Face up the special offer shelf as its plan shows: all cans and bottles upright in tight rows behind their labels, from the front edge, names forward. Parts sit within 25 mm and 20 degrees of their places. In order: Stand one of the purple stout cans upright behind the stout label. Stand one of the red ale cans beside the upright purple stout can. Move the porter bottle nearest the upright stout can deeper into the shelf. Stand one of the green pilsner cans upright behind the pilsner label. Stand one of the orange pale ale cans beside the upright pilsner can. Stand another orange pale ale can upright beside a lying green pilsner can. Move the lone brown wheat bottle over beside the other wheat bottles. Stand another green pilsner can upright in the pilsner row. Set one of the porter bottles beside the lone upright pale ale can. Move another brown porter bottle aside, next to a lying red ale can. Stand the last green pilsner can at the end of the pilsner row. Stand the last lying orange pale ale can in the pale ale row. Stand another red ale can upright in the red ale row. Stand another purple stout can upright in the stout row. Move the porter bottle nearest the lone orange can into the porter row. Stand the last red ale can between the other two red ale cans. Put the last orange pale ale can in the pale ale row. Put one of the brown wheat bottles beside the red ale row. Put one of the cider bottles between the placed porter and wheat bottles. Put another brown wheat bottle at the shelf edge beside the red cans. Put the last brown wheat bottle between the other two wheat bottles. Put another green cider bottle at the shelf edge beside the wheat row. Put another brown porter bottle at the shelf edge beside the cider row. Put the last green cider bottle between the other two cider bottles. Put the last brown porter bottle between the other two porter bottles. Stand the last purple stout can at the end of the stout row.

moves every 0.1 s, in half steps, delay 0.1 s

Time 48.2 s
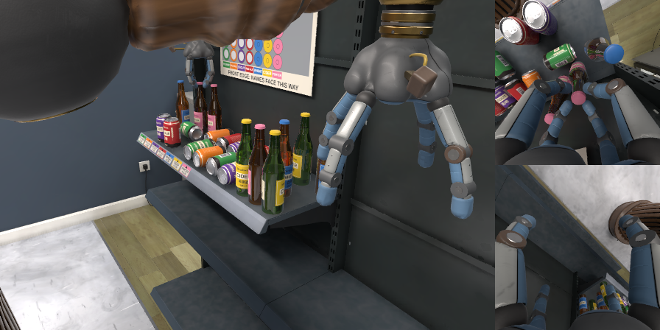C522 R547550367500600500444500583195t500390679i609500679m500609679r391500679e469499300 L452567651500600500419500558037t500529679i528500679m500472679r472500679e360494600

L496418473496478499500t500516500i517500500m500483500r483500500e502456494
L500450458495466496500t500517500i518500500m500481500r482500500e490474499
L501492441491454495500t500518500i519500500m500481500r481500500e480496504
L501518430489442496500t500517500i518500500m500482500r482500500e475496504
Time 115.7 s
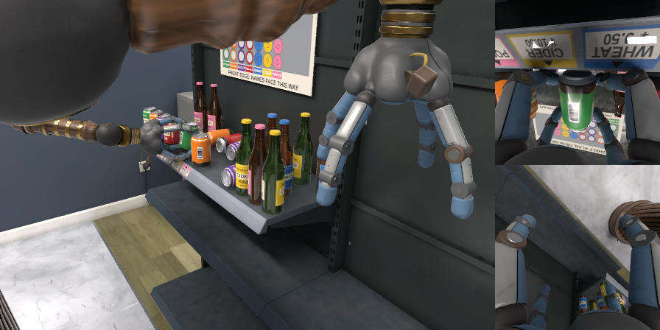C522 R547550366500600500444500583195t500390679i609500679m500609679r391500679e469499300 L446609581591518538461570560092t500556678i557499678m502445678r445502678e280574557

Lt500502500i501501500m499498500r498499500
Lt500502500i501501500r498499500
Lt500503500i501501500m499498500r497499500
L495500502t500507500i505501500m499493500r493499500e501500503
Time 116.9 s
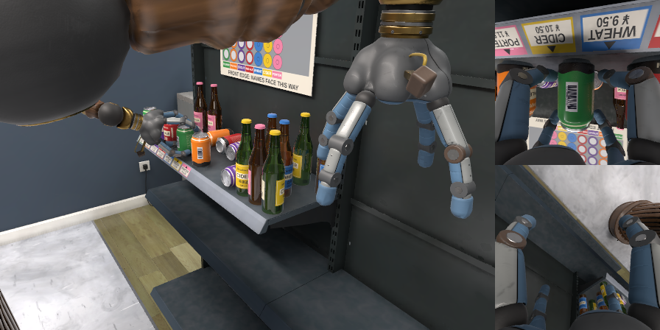C522 R547550367500600500444500583195t500390679i609500679m500609679r391500679e469499300 L446607581583543535445565552108t500565679i564500679m500437678r437501678e289548582

L497486497485500537500
L497486497484500539500
L498484499484502541500
L498484499484502541500
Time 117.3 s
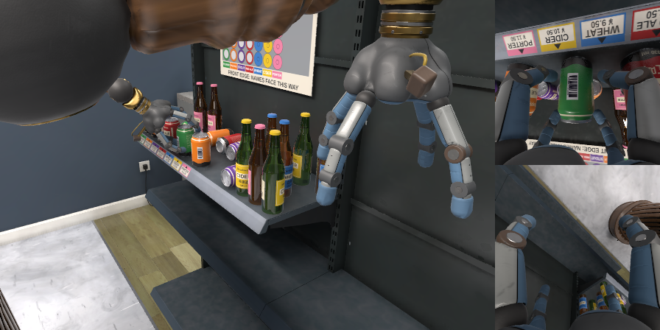C522 R547550367500600500444500583195t500390679i609500679m500609679r391500679e469499300 L445605581567568528428552546108t500564679i563500679m500437678r437501678e308518598

L497484501484500541500e624336509
L499486502484500539500t500496500i495500499m500504500r504499500e625342492
L499486502485502537500t500490500i490500499m500510500r510499500e615364478
L499486502486504535500t500488500i488500500m500511500r512500500e593398475
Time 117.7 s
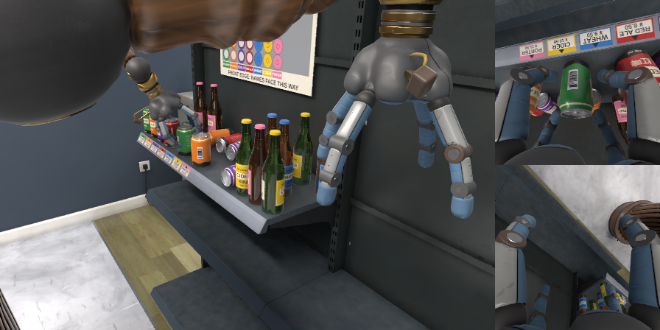C522 R547550367500600500444500583195t500390679i609500679m500609679r391500679e469499300 L444603580545587519416534541104t500562679i561500679m500438678r439500678e332484601

L499486502486508533500t500488500i489500500m500511500r511500500e568442481
L497490503489514532500t500497500i496500500m500504500r504500500e545484492
L497492503490522530500t500499500i499500500e527520503
L499492502490530528500t500499500i499500500m500501500r501500500e523538508
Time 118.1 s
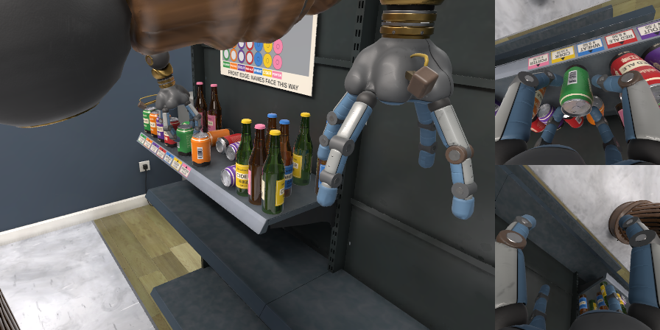C522 R547550366500600500444500583195t500390679i609500679m500609679r391500679e469499300 L443601580523597508413517546082t500551679i550500679m500449678r450500679e345470597

L500492500493534527500t500494499i493500499m500507499r507500499e528530505
L498494499496538524500t500498500i498500500m500502500r502500500e540518499
L498496499500540519500t500498499i497500499m500503499r503500499
L499496497500540513500t500501501i501500501m500499501r499500501
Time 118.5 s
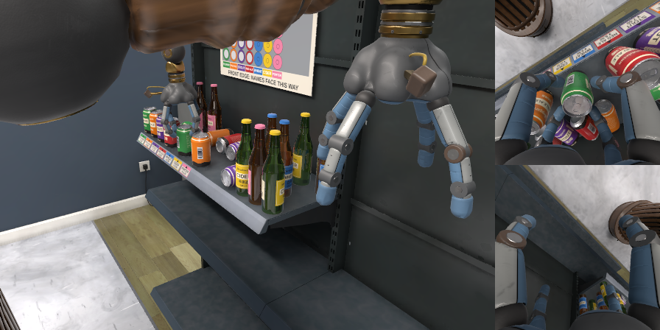C522 R547550367500600500444500583195t500390679i609500679m500609679r391500679e469499300 L443600580505600500427503568075t500548678i547500678m500453678r453500678e351475598

L497498501500532506500r499500501
L497500501501524503500e513504498
L495500502502514501500
L497498501500506500500
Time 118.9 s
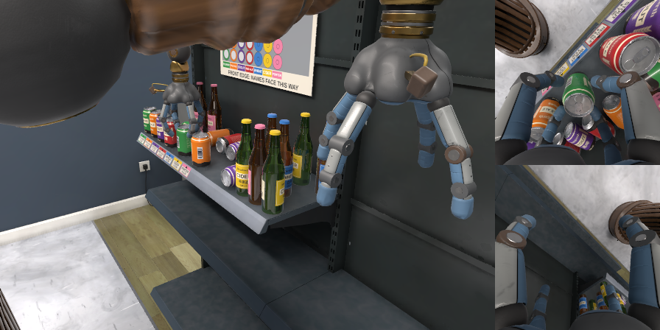C522 R547550367500600500444500583195t500390679i609500679m500609679r391500679e469499300 L443600580500600500444500583077t500548679i548500679m500452679r452500679e354477598

hold
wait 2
L496500501
hold
L496500501
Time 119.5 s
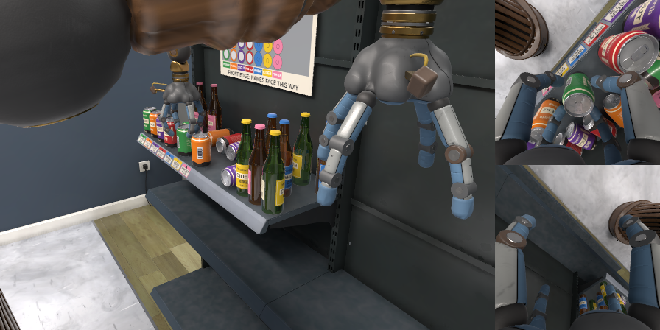C522 R547550367500600500444500583195t500390679i609500679m500609679r391500679e469499300 L443600580500600500445500584077t500548679i548500679m500452679r452500679e354477598

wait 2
L502500501500502500500t500496500i496500500m500504500r504500500
L506500502t500495498i493500498m500506498r506500498
L504500501t500486495i480500493m500520493r520500493
L499498502t500496500i496500500m500504500r504500500
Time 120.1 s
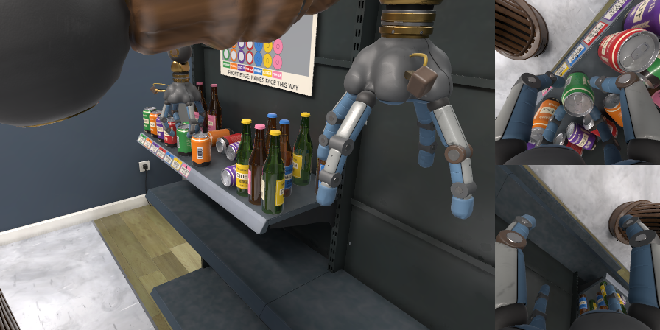C522 R547550367500600500444500583195t500390679i609500679m500609679r391500679e469499300 L444600580500600500446500584071t500545679i545500679m500455679r455500679e355477598

Lt500502502i504500502m500496502r497500502
Lt500493498i487500496m500512496r513500496
Lt500481491i470500486m500530486r530500486
L497496501t500473486i460500478m500540478r540500478
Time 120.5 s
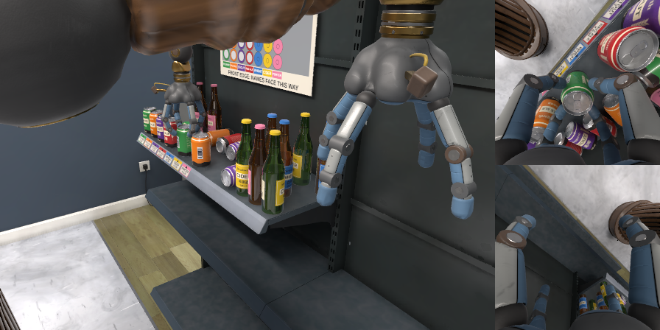C522 R547550367500600500444500583195t500390679i609500679m500609679r391500679e469499300 L444600580500600500446500584064t500541678i541500678m500458678r458500678e355477598

L496472505501496498500t500475487m500537480
L492440512501490498500i463500479e486462493
L485400526500476500500e461458495
L476372545500460500500t500476488e441470499
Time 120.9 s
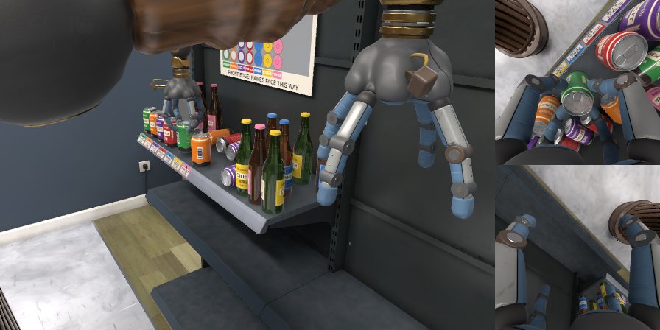C522 R548550367500600500444500583195t500390679i609500679m500609679r391500679e469499300 L444594582500600500443500582059t500539677i539500677m500460677r460500677e353473597

L466378569500442500500m500537480e429490503
L459404589498426499500e432508506
L451448610498410499500e442520508
L447482623499400502500e456514504
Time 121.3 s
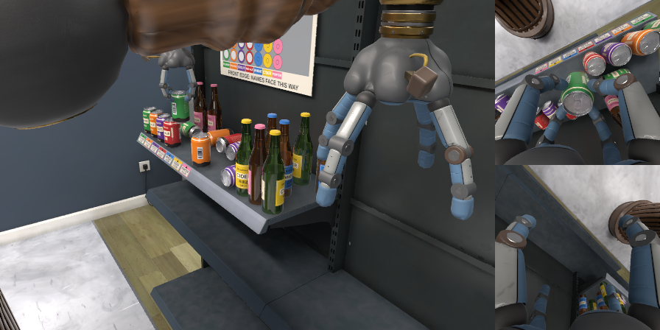C522 R547550366500600500444500583195t500390679i609500679m500609679r391500679e469499300 L437569595501600500414500551059t500539677i539500677m500460677r460500677e336469597

L444498627499394502500e468504500
L444498627500392500500e478494497
L442496624501394498500e488494498
L441494621502396501500e494502500
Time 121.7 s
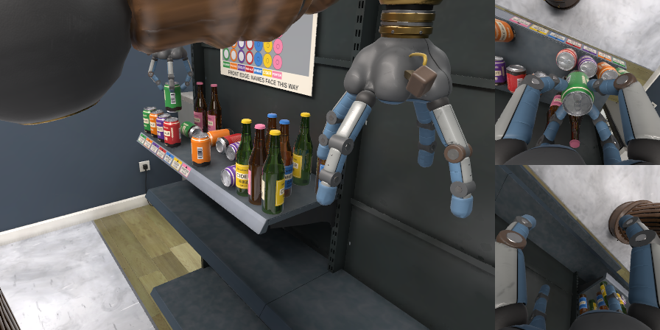C522 R547550367500600500444500583195t500390679i609500679m500609679r391500679e469499300 L426567623500600499404500472059t500539677i538500677m500460677r460500677e328470597

L446494615502402501500e503508503
L452498602502412501500e511510504
L463498582502430501500e516510503
L472498562504448501500e516510503
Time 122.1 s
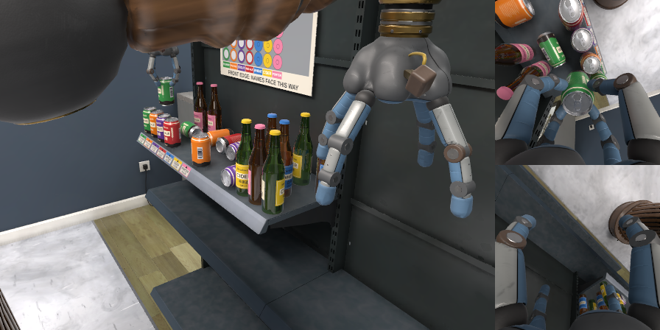C522 R547550367500600500444500583195t500390679i609500679m500609679r391500679e469499300 L414567649500600499450499413059t500539677i538500677m500460677r460500677e326471598

L483498538504466499500e513508505
L487506519503480499500e509512505
L492526506502492501500e511518506
L497550501e514532509
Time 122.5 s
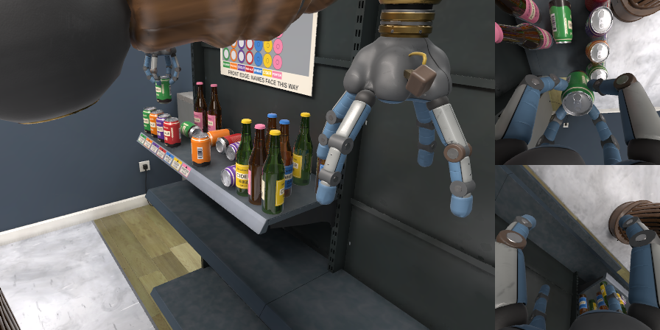C522 R547550367500600500444500583195t500390679i609500679m500609679r391500679e469499300 L410568659500600499478500402059t500539677i538500677m500460677r460500677e328473598

L501574498e515544512
L498592499e515552512
L498592499e513556511
L499584497e514554509
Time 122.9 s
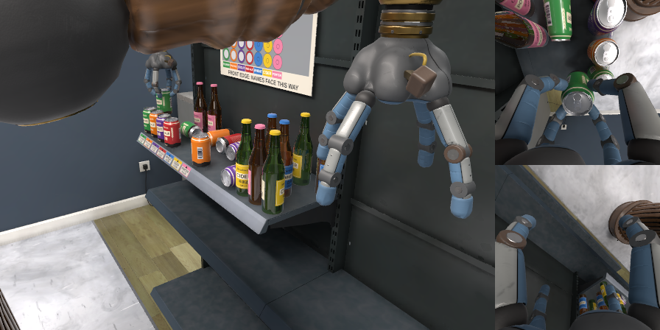C522 R547550367500600500444500583195t500390679i609500679m500609679r391500679e469499300 L410584660500600500478500402059t500539677i538500677m500460677r460500677e329481601

L497560497e516540508
L497536497e513526505
L497514497e508510501
L499504497t500482492i471500486m500529486r530499486
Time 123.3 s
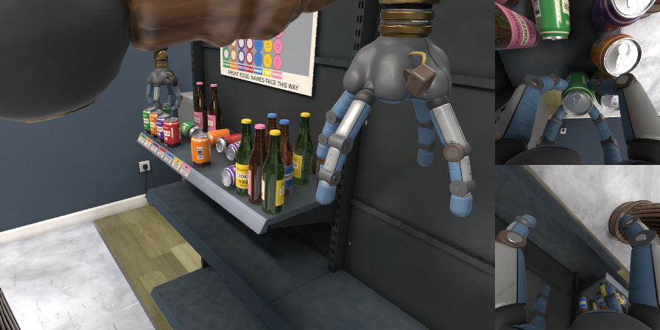C522 R547550367500600500444500583195t500390679i609500679m500609679r391500679e469499300 L410599660500600500478500402059t500539677i538500677m500460677r460500677e331490602

Lt500494498i490500497m500510497r511500497
Lt500501500i501500500m500499500r499500500
Lt500501500i501500500m500499500
hold
hold
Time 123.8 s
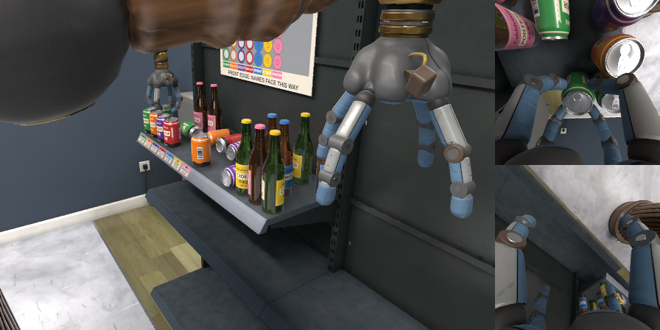C522 R547550367500600500444500583195t500390679i609500679m500609679r391500679e469499300 L410600660500600500478500402064t500541677i541500678m500458678r457500678e331490602

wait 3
L499498497
L499498496t500499499
Li499500499r502500499
L499498497
Lm501502499
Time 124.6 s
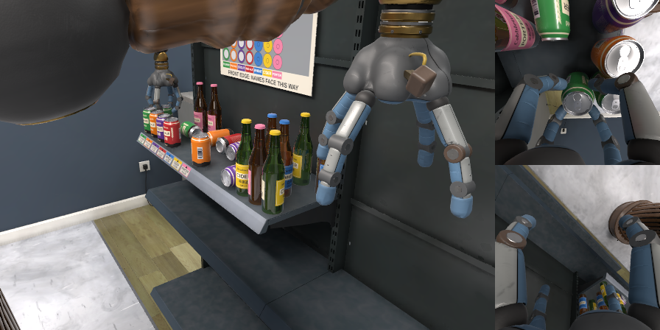C522 R547550367500600500444500583195t500390679i609500679m500609679r391500679e469499300 L410600659500600500478500402064t500541677i541500678m500458678r457500678e331490602

hold
L498494499
L498476499m500502499r503500499
L501450498t500499500i496500499m500505499r505500499
L517412493t500488496i481500493m499520493r520500492e511456493
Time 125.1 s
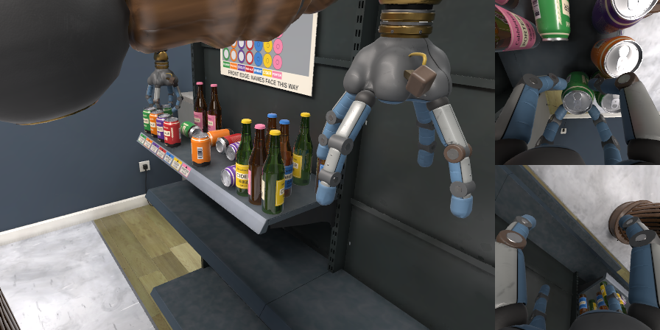C522 R547550367500600500444500583195t500390679i609500679m500609679r391500679e469499300 L410598659500600500478500402064t500541677i541500677m501458677r457500678e331489602

L539380490500498500500t500478491i467500484m499533484r533500484e529438489
L578364482t500505503i506500503m500494503r495500503e563440488
L612370475t500508506i512500508m500488508r489500508e593458488
L632400472500498500500t500505506i513500510m500487510r487500510e615480487
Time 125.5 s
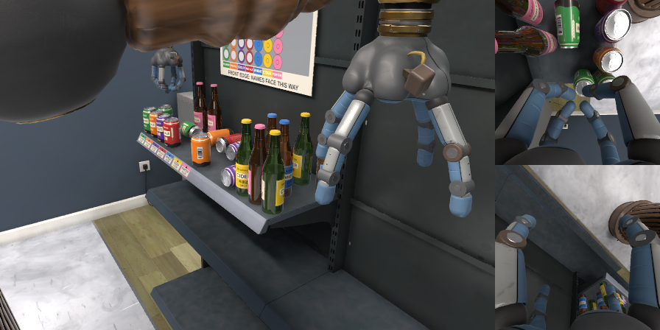C522 R547550367500600500444500583195t500390679i609500679m500609679r391500679e469499300 L420574657500600501479501402026t500527672i518500668m500481668r481500669e336476600

L630436473t500493501i502500503m500498503r498500503e622498485
L603468478t500496501i497500501m500503501r503500501e606510486
L569490484t500499500i497500499m500503499r503500499e578516489
L530500491500498500500t500488494i480500491m500520491r519500491e545514492
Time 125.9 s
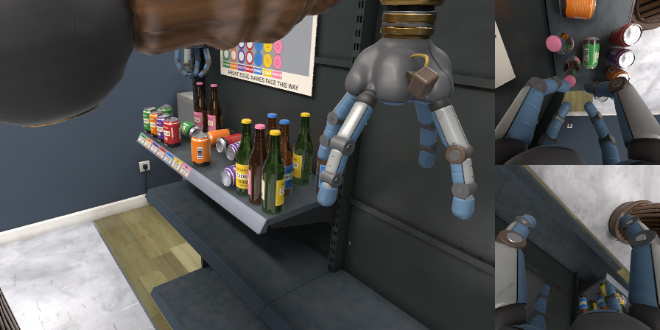C522 R548550367500600500444500583195t500390679i609500679m500609679r391500679e469499300 L447558652500600500480500402045t500531679i533500679m500467679r467500679e359473596

Lt500498500i498500500m500502500r502500500
L494498500501500498500t500495498i494500498m500506498r506500498
Lt500491496i488500494m500512494r512500494
L497502501t500503502i505500503m500495503r495500503
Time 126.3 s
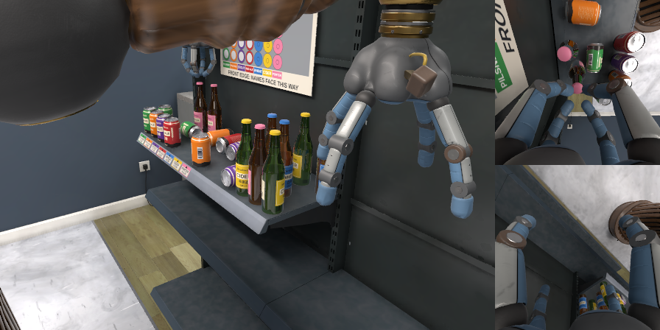C522 R547550367500600500444500583195t500390679i609500679m500609679r391500679e469499300 L451558651500600500481500402032t500527677i524500676m500475676r475500676e363474595

L499516502
L498530499m500488506
L496544499
L496548501t500497500i498500500m500502500r502500500
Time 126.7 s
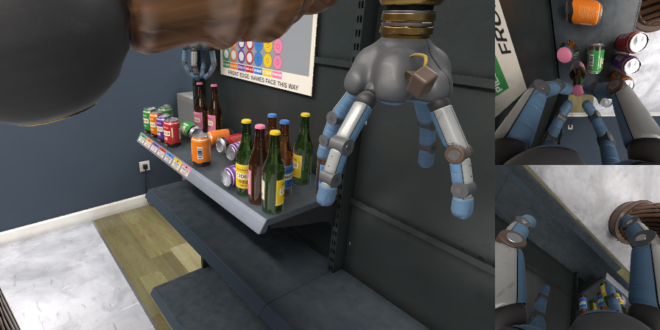C522 R547550367500600500444500583195t500390679i609500679m500609679r391500679e469499300 L452561651500600500481500402037t500529679i528500679m500472679r472500679e363476596

L496534501t500491500i491500500m500509500r509500500
L496516499t500495500i495500500m500505500r505500500
Lt500495500i495500500m500505500r505500500
Lt500495500i494500500m500505500r506500500
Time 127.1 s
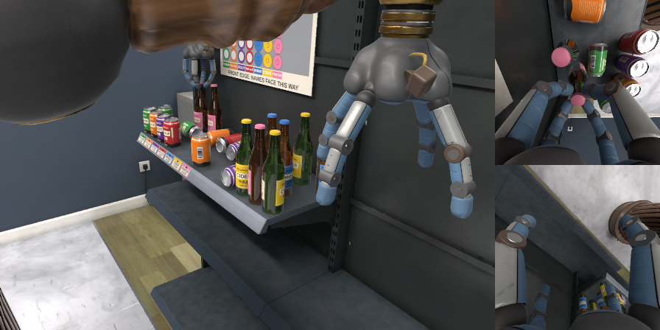C522 R547550367500600500444500583195t500390679i609500679m500609679r391500679e469499300 L452569651500600500481500402027t500523679i523500679m500476679r476500679e363481597

Lm500505500
Lt500499500i494500500m500501500r501500500
Lt500493497i491500495m500510495r510500495
Lt500482489i475500484m500526484r526500484
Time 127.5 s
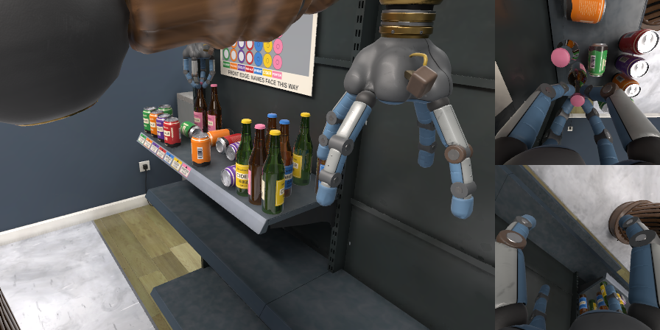C522 R547550367500600500444500583195t500390679i609500679m500609679r391500679e469499300 L452569651500600500481500402023t500521680i520500680m500478680r478500681e363480597

L496500501t500478486i470500478m500532479r533500478
L496496501i471500480r532500479
L496484499e512494496
L496466499t500479487i469500479m500532479r533500478e513486494
